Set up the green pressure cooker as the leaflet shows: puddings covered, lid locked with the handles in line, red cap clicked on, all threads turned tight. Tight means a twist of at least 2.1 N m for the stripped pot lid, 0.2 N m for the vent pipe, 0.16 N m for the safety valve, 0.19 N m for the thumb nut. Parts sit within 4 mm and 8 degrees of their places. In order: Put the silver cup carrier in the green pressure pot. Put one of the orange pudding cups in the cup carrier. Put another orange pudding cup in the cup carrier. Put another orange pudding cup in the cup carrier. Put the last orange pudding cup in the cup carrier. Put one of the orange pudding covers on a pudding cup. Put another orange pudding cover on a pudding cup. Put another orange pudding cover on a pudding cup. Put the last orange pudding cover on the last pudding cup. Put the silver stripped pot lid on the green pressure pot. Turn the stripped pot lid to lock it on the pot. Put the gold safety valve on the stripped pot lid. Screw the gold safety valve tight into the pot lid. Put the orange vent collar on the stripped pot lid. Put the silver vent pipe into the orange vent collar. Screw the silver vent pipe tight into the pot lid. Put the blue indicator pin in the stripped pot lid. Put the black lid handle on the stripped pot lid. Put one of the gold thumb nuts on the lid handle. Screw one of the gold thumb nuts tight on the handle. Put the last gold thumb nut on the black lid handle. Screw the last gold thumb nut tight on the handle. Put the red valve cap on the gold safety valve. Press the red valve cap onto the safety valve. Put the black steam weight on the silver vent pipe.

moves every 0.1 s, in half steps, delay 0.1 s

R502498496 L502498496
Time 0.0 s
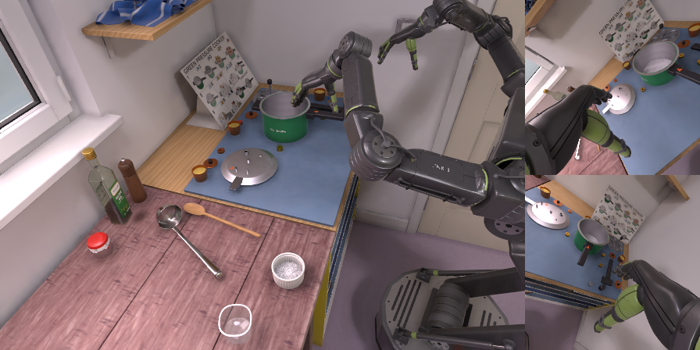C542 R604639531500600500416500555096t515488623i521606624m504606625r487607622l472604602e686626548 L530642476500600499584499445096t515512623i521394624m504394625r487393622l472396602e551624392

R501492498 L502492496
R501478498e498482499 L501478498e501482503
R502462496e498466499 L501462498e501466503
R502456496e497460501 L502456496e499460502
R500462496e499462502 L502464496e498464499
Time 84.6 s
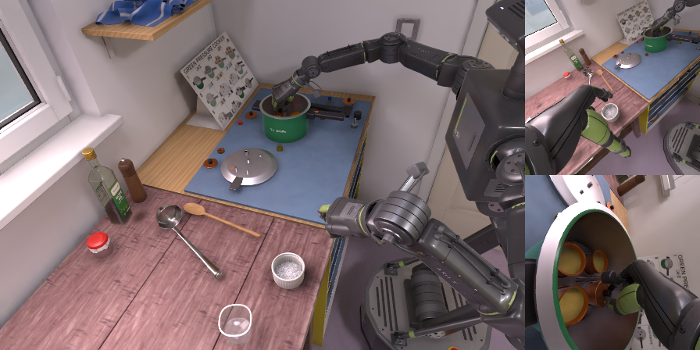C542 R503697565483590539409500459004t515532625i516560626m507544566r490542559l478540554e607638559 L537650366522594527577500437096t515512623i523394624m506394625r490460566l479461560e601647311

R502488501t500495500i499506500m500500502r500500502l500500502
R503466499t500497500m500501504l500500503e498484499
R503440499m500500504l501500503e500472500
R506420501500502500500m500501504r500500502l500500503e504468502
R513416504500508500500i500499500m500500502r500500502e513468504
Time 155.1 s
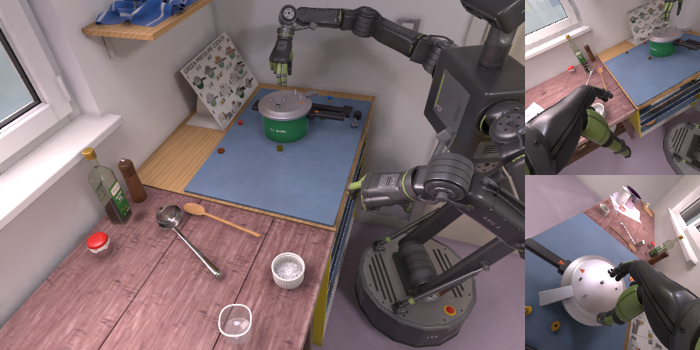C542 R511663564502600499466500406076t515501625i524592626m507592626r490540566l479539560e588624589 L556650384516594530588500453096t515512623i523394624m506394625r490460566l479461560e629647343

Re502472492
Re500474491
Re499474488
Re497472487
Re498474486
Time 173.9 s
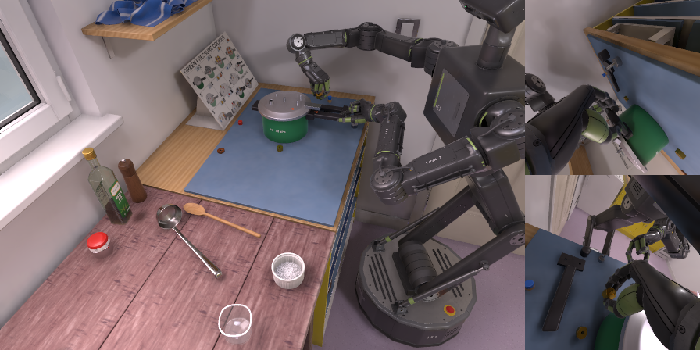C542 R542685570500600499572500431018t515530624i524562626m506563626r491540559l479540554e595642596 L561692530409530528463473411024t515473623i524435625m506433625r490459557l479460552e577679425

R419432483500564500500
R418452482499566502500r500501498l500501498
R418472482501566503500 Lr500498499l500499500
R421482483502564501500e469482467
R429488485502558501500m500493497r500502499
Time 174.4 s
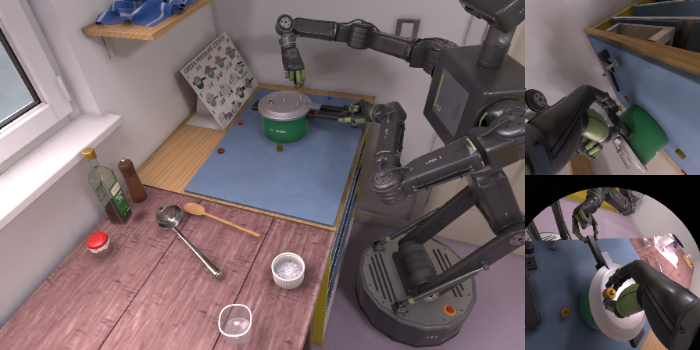C542 R519671566500600499520500402018t515530624i524562626m506563626r490542556l478541551e584636587 L562692530409530528463473411024t515473624i524435625m506433625r490457556l478459551e577679425

R436490486501552503500
R444496488501546503500
R452500490501540503500
R464514491501530503500
R477524493501520503500
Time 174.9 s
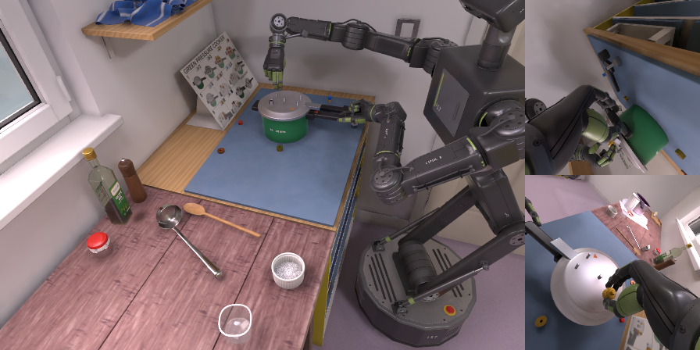C542 R504670564500600500478499402018t515529624i524562626m507563626r490543555l478542551e579634580 L562692530409530528463473411024t515473624i524435625m506433625r490457556l478458551e577679425

R490516497502512501500
R499504497
hold
hold
hold
hold
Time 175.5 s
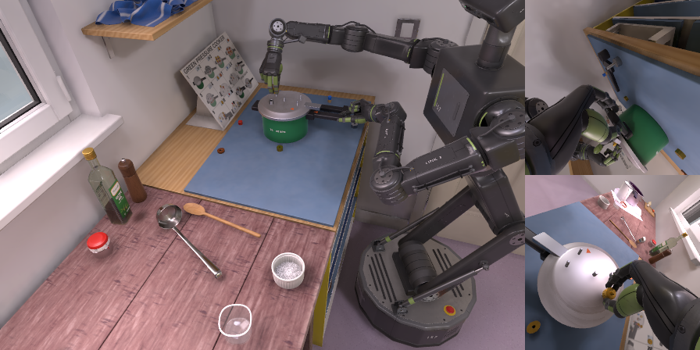C542 R500673563499600500468500405018t515529624i524562626m507563626r490543555l478542551e578635580 L562692530409530528463473411024t515473624i524435625m506433625r490457556l478458551e577679425

R505496498
L505496498
hold
hold
R506500496496498503500t500513497i499493498
R508504497496502504500
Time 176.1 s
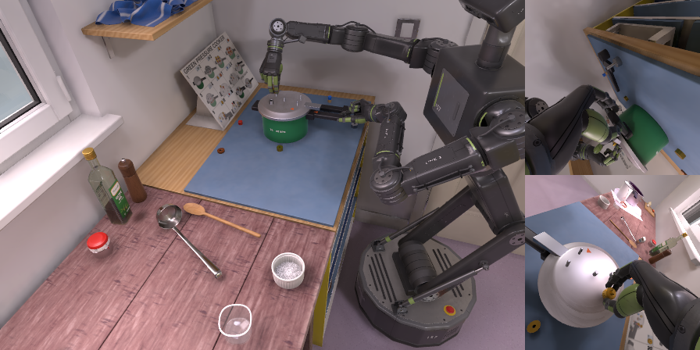C542 R500674563499600500469500405018t515529624i524562626m507563626r490543555l478542551e578635580 L562692530409530528464473411024t515473624i524435625m506433625r490457556l478458551e577679425

R508506497498516504500
R506504496500528500500
R506502496500534500500
R505504498500536500500e531500533
R504504500499538502500
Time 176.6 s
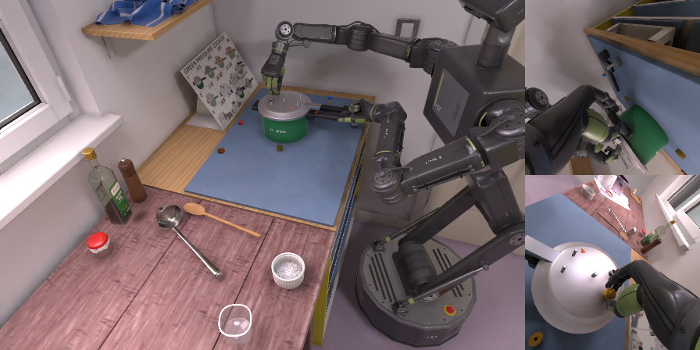C542 R501676563497600499449498414018t514529624i524561625m507563626r490543555l478542551e585638587 L562692530409530528463473411024t515473624i524435625m506433625r490457556l478458551e577679425

R504504502499538502500
R503504499500536500500 Lt499489497m500507498
R502502496500536500500
R502498496500536500500
R504498497500534500500
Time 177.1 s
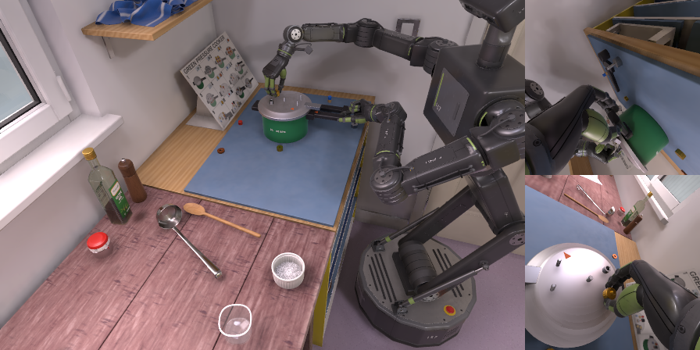C542 R500677563497600499423497437017t513530624i524561626m507563626r490543555l478542551e592637594 L562692530409530528463473411024t515473624i524435625m506433625r490457556l478458551e577679425

R504498497500522500500t503512497
hold
hold
R504498500501534498500t503509498i499495499m500494498
R505498498501568498500t501503499i500498499m500498499e510484507
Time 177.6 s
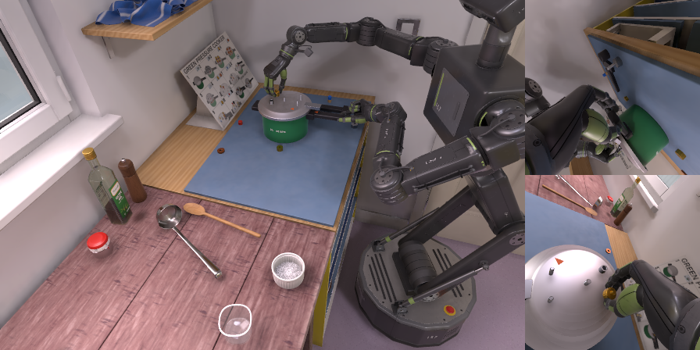C542 R500677563497600500413497450017t514530624i524561626m507563626r490543555l478542551e595637595 L562692530409530528463473411024t515473624i524435625m506433625r490457556l478458551e577679425

R504498497500580500500t499500500i500499500m500499500
R504500497500582500500i500499500m500499500
R504500497502586501500e475504483
R503498499502592501500
R501498498500596500500
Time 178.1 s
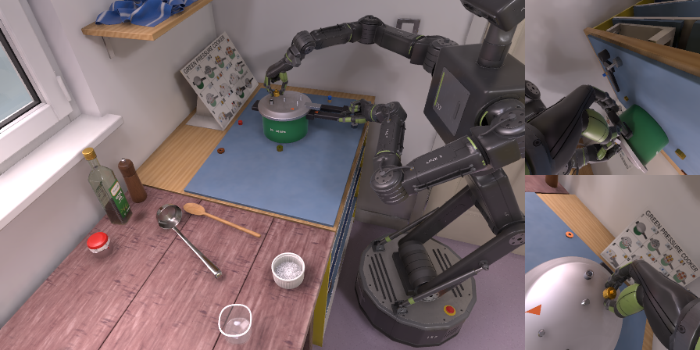C542 R501677563498600502403498525020t513529624i525563626m507565626r490543555l478542551e594634595 L562692530409530528463473411024t515472624i524435625m506433625r490457556l478458551e577679425

R503498499500598500500i499498499e442492447
R503498499500598500500t501502500m500498499e438484436
R503496499500598500500i499498499m500497499
R504496497501582498500e447494431 Li500504499m500508497
R505496498501544498500t501503499i499497499
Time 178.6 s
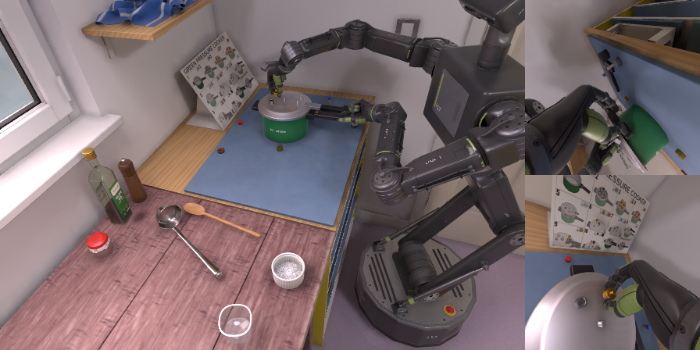C542 R500677563500600502453498588020t513528625i524562626m507564626r490543555l478542551e579632580 L562692530409530528463473411024t515472624i524435625m506433625r490457556l478458551e577679425

R506496496m499498499
Rt501503499
Ri499496499 Lt499493498i499501500m499506498
R504496497500498500500t501495499i499506499m500506499r500499502l500499501
R503496499497496501500t502494499i499507499m500507499r500498504l500499503
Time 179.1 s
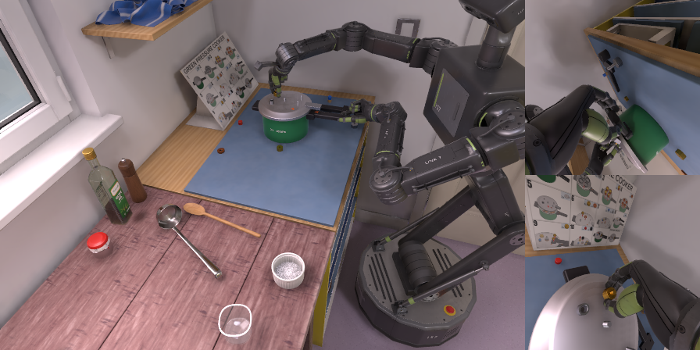C542 R501677563501600502471498596019t513529624i524563626m506563626r490543555l478542551e575632576 L562692531409530528463473411024t515473624i525435625m506433625r490457556l478458551e577679425

R504494502496494503500t503494500i498508499m500507499r500498507l501498506 Li499502500m500506498
R502496501497494501500t501498500i500504500m500503500r500500505 Lt499492498i499503500
R501496498500494500500t500500501i500501501m500500501r500500502l500499502 Lt499491497i499504499m500507497
R502498496500492500500r500500502l500500502 Lt499489497m500508497
R504498497500474500500
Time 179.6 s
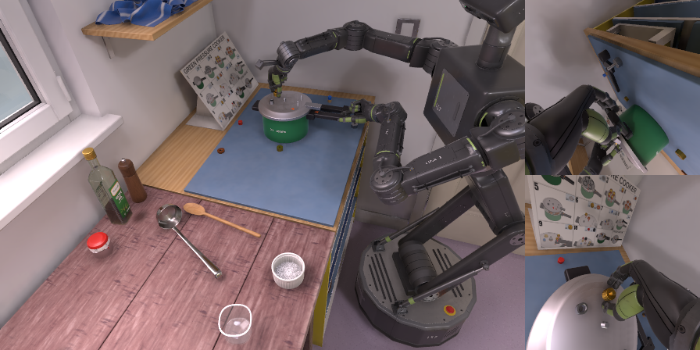C542 R501677563500600500466500594032t515523624i523571625m506570625r490541562l478539556e576632577 L562692530409530528463473411024t515473624i524435625m506433625r490457556l478458551e577679425

R503498499500434500500 Li499504499
R503496499500402500500r500500502l500500502e560504568
R504496497500390500500
R504496496499390502500
R503496495497398501500r500499501l501500501
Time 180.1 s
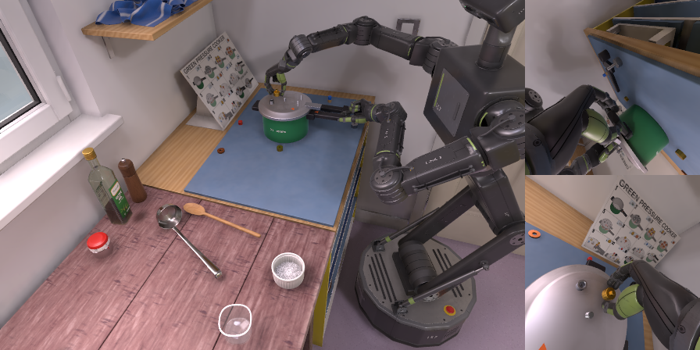C542 R501677563501600501411500546031t515524625i523570626m506570626r490541565l478539559e588633590 L562692531409530528463473411024t515472624i524435625m506433625r490457556l478458551e577679425

R502496496499406502500e529508523
R501496498499410502500
R501496498499414502500
R502496496499416502500
R502496496500414500500
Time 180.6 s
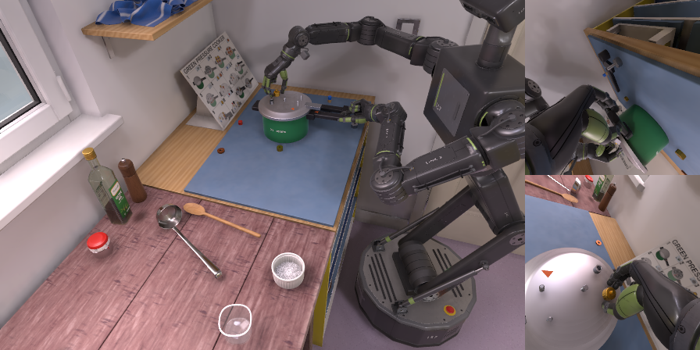C542 R500677563500600500408500462031t515524625i523570626m506570626r490540566l479539560e595636595 L562692530409530528463473411024t515472624i524435625m506433625r490457556l478458551e577679425

R504494497500412500500
R503496495499418502500
R504498497499428502500
R504498497502436501500
R504496497502440501500
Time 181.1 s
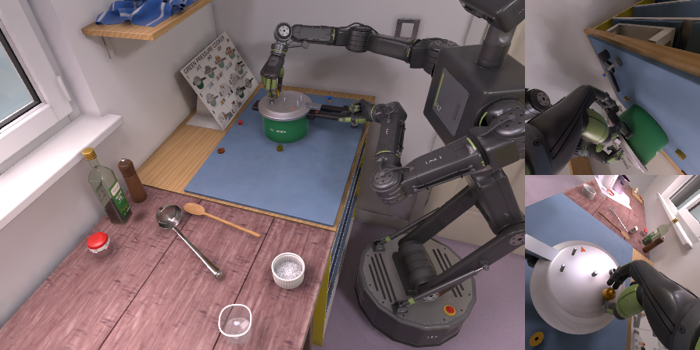C542 R500677563499600499458499409031t515524625i523570626m506570626r490540566l479539560e583639586 L562692530409530528463473411023t515472624i524435625m506433625r490457556l478458551e577679425

R504496497500460500500
R504496497500484500500
hold
hold
R507498499502502501500t500504500i500496500m500496500
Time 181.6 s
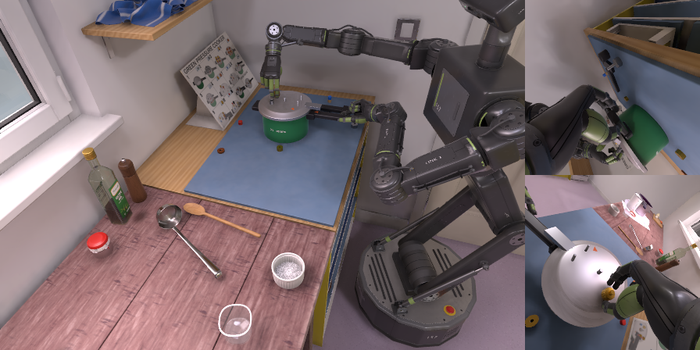C542 R500677563499600499481499402031t515524625i523570626m506570626r490540566l479539560e574637574 L562692530409530528463473411023t515472624i524435625m506433625r490457556l478458551e577679425

R506498496502504501500t500506500i500494500m500494500
R505496498500506500500
R505496498500510500500m500498500
R504498497500532500500t501507498i500497499m500498499l500500499
R504498497500558500500t501514496i500494498m500495497r500500497l500500497
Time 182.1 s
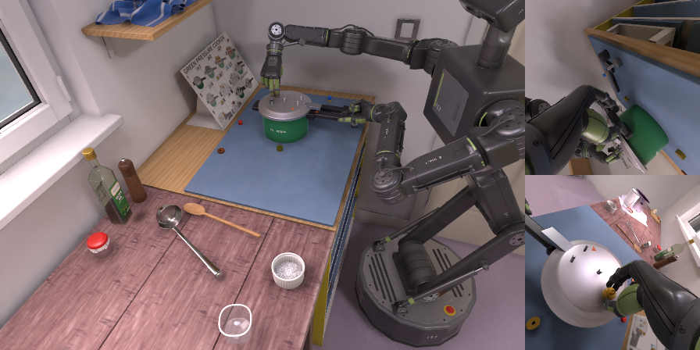C542 R501677563499600499477499403021t515528625i523565626m506564626r490540566l479539560e576637578 L562692530409530528463473411023t515472624i524435625m506433625r490457556l478458551e577679425

R505496498500568500500t502515495i499493498m500494497
R504496497500574500500t502514496i499492498m500493498r500500497
R503496495500584500500t503513496r500500497l501501497
R503496495499588502500t503511497m500495499e542486536
R502496496499586502500t504512497m500495498r500500497
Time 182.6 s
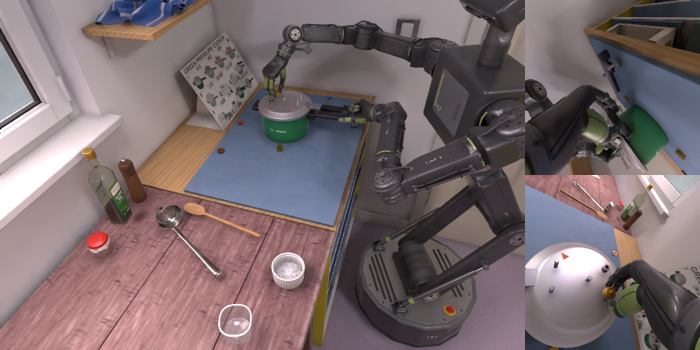C542 R501677563500600501417500444017t514530624i524563625m506562625r491540561l479540556e591640593 L562692530409530528463473411023t515472624i524435625m506433625r490457556l478458551e577679425

R504496497500586500500t504513496r500500497l500500498
R502496496498588499500t504515496i498492498l500500498
R502496496500592500500t503514496r499501497l500500498
R502496496500598500500t503513496l500501498
R501496498500606500500i499493497
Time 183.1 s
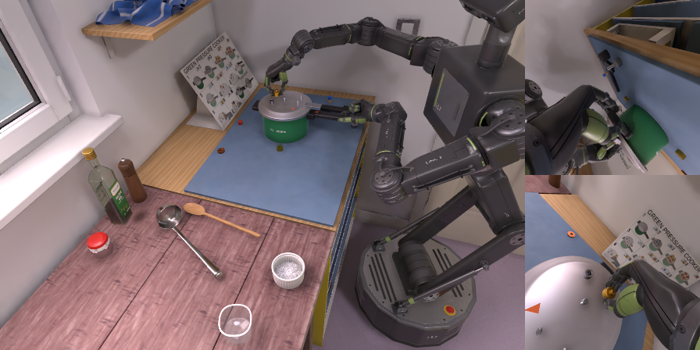C542 R501677563499600500403499524017t514530624i524563626m506562625r490541558l479540552e594636595 L562692530409530528463473411023t515472624i524435625m506433625r490457556l478458551e577679425

R503496499501612498500t503512497i499493498r500501499l500501499
R503496499501616498500i499494498m500496499r500502499
R503496499501610498500t504514496i499493498e432494420
R504496497501568498500
R504496497501524498500
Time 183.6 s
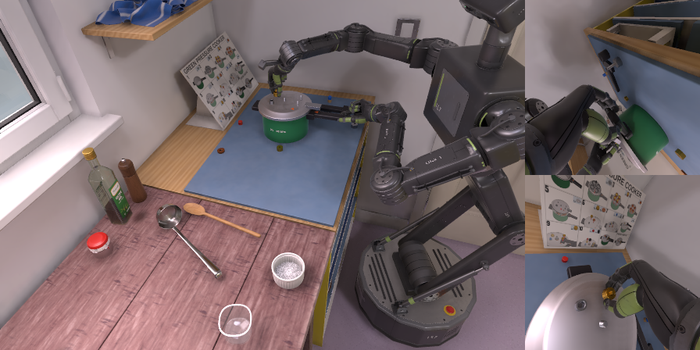C542 R501677563500600500466500594018t514530624i524563625m506562625r490543556l478542551e578635579 L562692530409530528463473411023t515472624i524435625m506433625r490457556l478458551e577679425

R504496500500506500500t504513497i499494498
hold
hold
R503496499499498497500t503509498i499496499m500498499
R503496499499496497500t501503500i500499500m500499500
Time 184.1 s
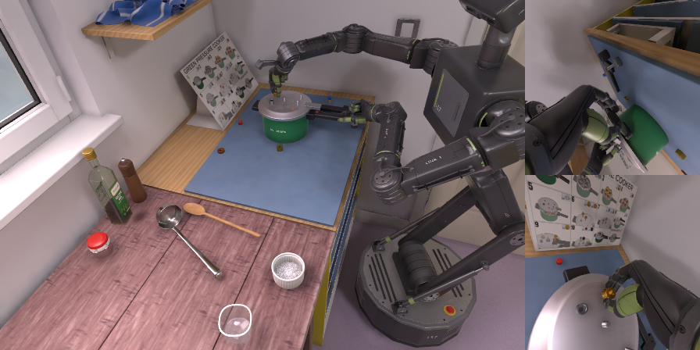C542 R501677563499600500470499596018t514530624i524563625m506562625r490543556l478542551e576635577 L562692530409530528463473411023t515472624i524435625m506433625r490457556l478458551e577679425

R503496499501496498500t500499500i500501500m500501500
R503496499500488500500t500497500i500503500m500503500
R502498496500448500500t500495500i500505500m500505500
R504498497500408500500t501495499i500505500m500508500r500500503l500499501
R505498498498390499500t501497500m500506500r500499504l500498505e567506571
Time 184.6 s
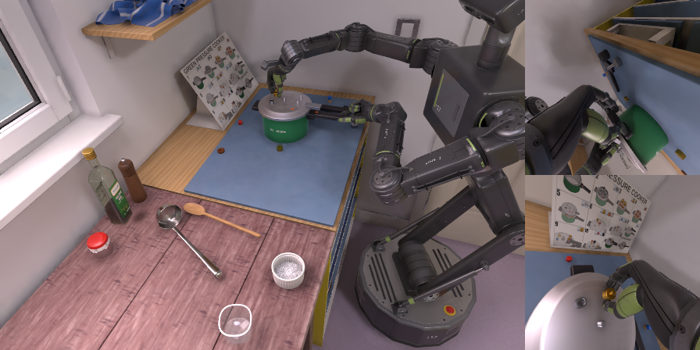C542 R500677563500600500445499583026t514525625i524567625m506566625r490543556l478541551e579635581 L562692530409530528463473411023t515472624i524435625m506433625r490457556l478458551e577679425

R505498498498386499500t501500500m500503500r500498507l500499504
R504496497500394500500t500501500r500499504l500499503
R502496496500402500500r500501503l500500502 L502496496
R503496495499408502500r500500502
R502496496499412502500i499501500r500500502l501500502e508504506 Le497498501
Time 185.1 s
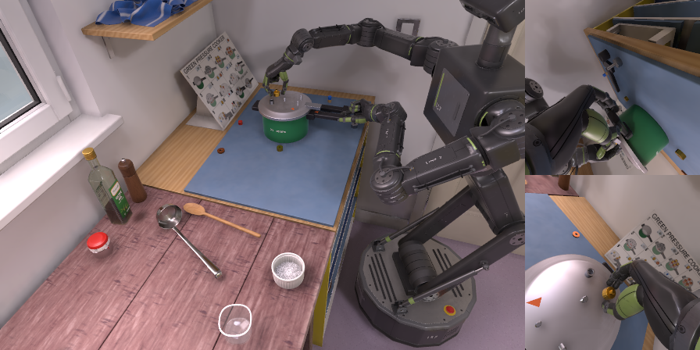C542 R501677563500600501400500499031t515524624i524569625m506570625r490542563l478540556e594637595 L562692530409530528463473411023t515472624i524435625m506433625r490457556l478458551e577679425

R503498499500414500500
R502496496499414502500r500500502l501500502
R502498496499412502500r500499501
R502496496500414500500r500499501
R504496496500424500500l500499501
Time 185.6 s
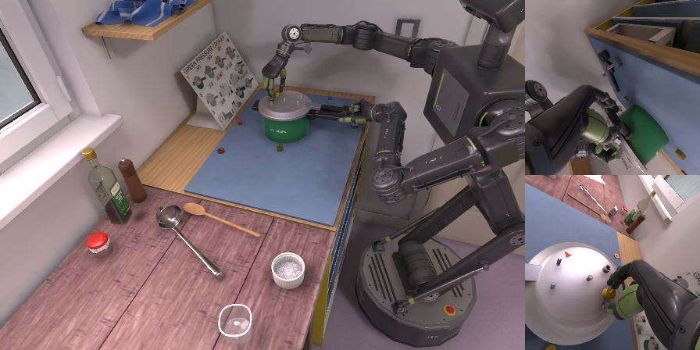C542 R501677563499600500432500427031t515524624i523570625m506570625r490541565l479540559e590640592 L562692530409530528463473411023t515472624i524435625m506433625r490457556l478458551e577679425

R504496496500434500500
R503498499502436501500
R504498497502452501500
R504496496500478500500
hold
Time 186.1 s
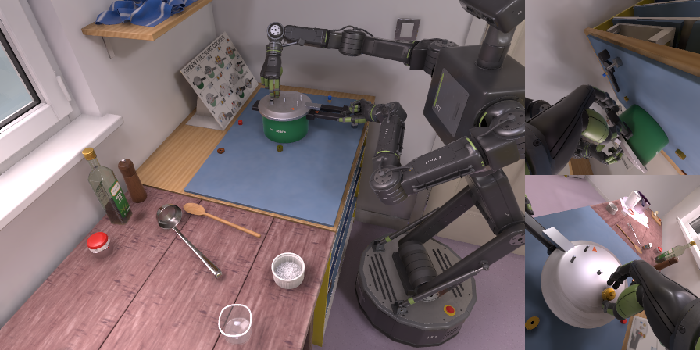C542 R500677563499600499480499402031t515524624i523570625m506570625r490540566l479539560e575638576 L562692530409530528463473411023t515472624i524435625m506433625r490457556l478458551e577679425

R506498501502500501500
hold
hold
R504496497500502500500t500505500i500496500m500495500
R505496498500504500500
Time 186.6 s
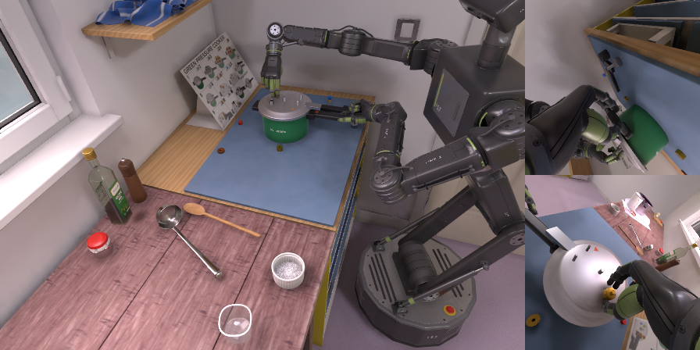C542 R501677563499600499481499402031t515524624i523570625m506570625r490540566l479539560e575638575 L562692530409530528463473411023t515472624i524435625m506433625r490457556l478458551e577679425

R505496498500506500500i500496500m500495500
R505498498500510500500t500504500i500495500m500496500
R504498497502532501500t500504499i500498499m500498499e531506542
R504498497502556501500t502517495i499493498m499493497r500500498l500501498
R505496498499568502500t503527489i498489496m499488494r500500497l501500497
